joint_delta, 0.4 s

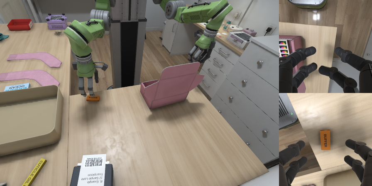R joints 23 -21 71 56 51 -135 47, 447 -351 89, 0 1 -100, 94 -34 0, 78, tips 18 -47 147, 18 47 147, -18 47 147, -18 -47 147. L joints 4 -26 90 47 58 -145 -35, 472 226 161, 0 0 -100, -2 100 0, 35, tips 18 25 147, 18 -26 146, -18 -25 146, -18 -5 136. Torso joints 739. Base. Camera 972 -339 566, -63 30 -71, 35 93 8

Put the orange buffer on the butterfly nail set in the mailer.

R504502490505491510487501t500500500i500500500m500500500r500500500 L500500500500500500500501t500500500i500499500m500501500r500501500 B500500500
